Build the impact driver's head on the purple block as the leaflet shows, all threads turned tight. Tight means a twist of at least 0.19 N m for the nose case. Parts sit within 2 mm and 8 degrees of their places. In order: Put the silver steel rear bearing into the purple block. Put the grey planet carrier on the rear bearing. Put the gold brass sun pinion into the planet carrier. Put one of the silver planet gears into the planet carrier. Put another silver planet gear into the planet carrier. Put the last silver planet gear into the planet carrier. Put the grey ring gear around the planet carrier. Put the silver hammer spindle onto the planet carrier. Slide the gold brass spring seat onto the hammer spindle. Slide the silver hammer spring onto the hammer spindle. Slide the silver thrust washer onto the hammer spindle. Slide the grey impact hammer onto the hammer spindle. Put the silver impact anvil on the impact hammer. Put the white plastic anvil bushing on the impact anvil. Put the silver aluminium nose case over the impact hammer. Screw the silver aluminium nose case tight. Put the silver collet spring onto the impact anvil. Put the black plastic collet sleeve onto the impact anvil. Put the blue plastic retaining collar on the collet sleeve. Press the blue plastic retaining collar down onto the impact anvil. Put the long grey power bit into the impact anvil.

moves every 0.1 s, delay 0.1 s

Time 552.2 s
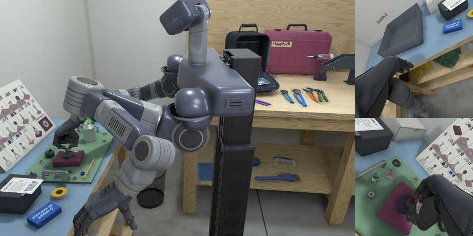C525 R388657509500600500402500482004t517533607i519560608m506543574r490540566l479539560e453624580 L463629374500600500600500509096t515512623i521394624m504394625r487393622l472396602e441567428

R501507501t501500499i500499500m500500501r500501500l500501500
R501510500t501506498i501496498m500500498r500500498l501501498
R501514500t501509497i501493497m500500497r500500497l501500497
R501517500t501508498i501494498r500500497l501500497
R501520500t501503501i500497501m500500497r500500497l501500498
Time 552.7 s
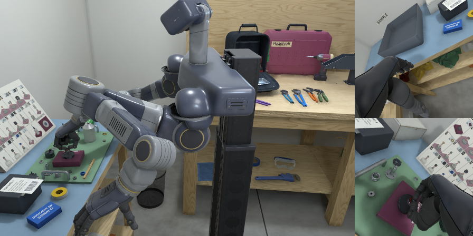C525 R387660509499600500402499482000t518540602i520553603m506543572r490540564l479540558e454626580 L463629374500600500600500509096t515512623i521394624m504394625r487393622l472396602e441567428

R501520501t501501502i500500503m500500497r500500497l500500498
R502523501t500499504i499502504m500500497l500500498
R502526501t500495506i499506506m500500497r500500497l500500498
R502527501m500501499r500501499l500501499
R501527501t500497506i499503506m500500501r500501501l500501501e503506499
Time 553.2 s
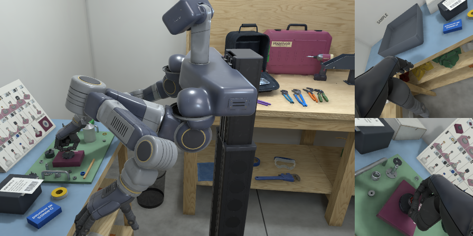C525 R387661509497600499402497482000t518540599i520553601m506543567r490540560l479540554e456628579 L464629374500600500600500509096t515512623i521394624m504394625r487393622l472396602e441567428

Rt500499506i499501506m500500501r500501500l500501500e502505499
Rt500502505i499499505m500500499r500501499
Rt500503504i499498504m500500497r500501498l500501498
Rr500501498l500501498
Rm500501497r500501498l500501498
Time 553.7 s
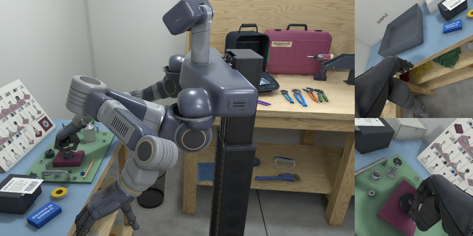C525 R387662509497600499402497482000t518540598i520553600m506544566r490542559l478541553e455627580 L464629374500600500600500509096t515512623i521394624m504394625r487393622l472396602e441567428

hold
R501518500t500502505i499499505m500501500
R501504499t500496507i499504506m500501503r500498502l501498502
R501498499t500490508i498510507m500498506r500498506l501497504
R501499499t500489505i498513506m500499509r500499505l500498504
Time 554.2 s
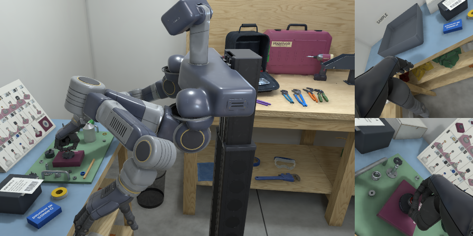C525 R387661509500600500402500482000t518540601i520553603m506545565r490541558l478541553e454627579 L463629374500600500600500509096t515512623i521394624m504394625r487393622l472396602e441568428

Rt500487505i498512504r500500504l500499503
Rt500489504m500500505
Rt500491504i499501500r500500502l500500502
Rt500493503i500499500r500500502
Rt500498500i500500499l500500502
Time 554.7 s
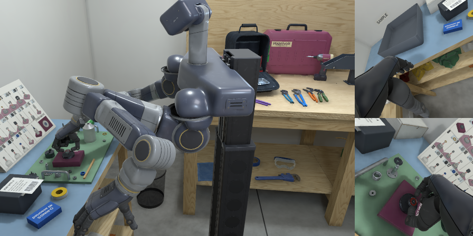C525 R388661509500600500402500482015t517525607i517567608m506543574r491541564l478539557e454626579 L463629374500600500600500509096t515512623i521394624m504394625r487393622l472396602e441567428

Rt500501499i500501500r500500502
R501498500t500503499l501500502
hold
R502497500
R502495501500500501500
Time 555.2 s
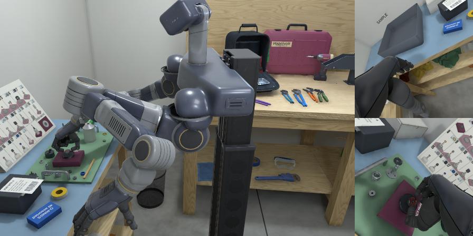C525 R387660509500600500402500482014t517526607i517567608m506543574r491541566l479539560e454626579 L463629374500600500600500509096t515512623i521394624m504394625r487393622l472396602e441567428

R502495501
hold
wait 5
R501500499
hold
R501500500
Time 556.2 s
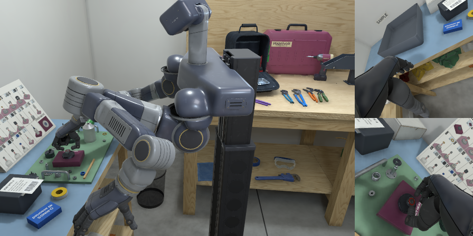C525 R388659509500600500402500482014t518526607i517567608m506543574r491541566l479539560e454626579 L463629374500600500600500509096t515512623i521394624m504394625r487393622l472396602e441567428

hold
Rt500504500i500496500
Ri501495500
R501499500500501500500t500504500i501495500
R500499501t500503500i501495500
Ri500496500
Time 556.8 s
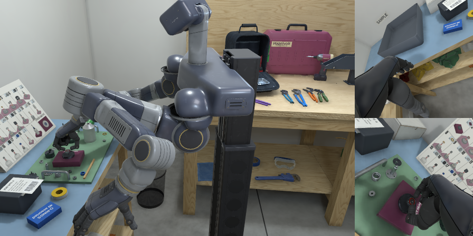C525 R388659509500600500401500483008t518530607i518563608m506543574r491541566l479539560e454626579 L463629374500600500600500509096t515512623i521394624m504394625r487393622l472396602e441567428

Rt500502500
R501500500t500503500
R501501500t500501499
R501503500t500503498i501495498m500500499r500500499l500500499
R501505500t500501500i500499500m499500500r499500500l500499500
